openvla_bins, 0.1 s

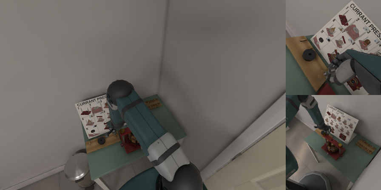R -215 268 1013, 6 74 66, -60 -50 62, 22, tips 15 28 124, 24 65 125, 6 66 125. Base. Camera 1014, 0 -69 -72

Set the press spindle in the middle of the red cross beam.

129 124 123 128 128 128 19 128 128 128 128 128 128 128 128 128 128 128 128
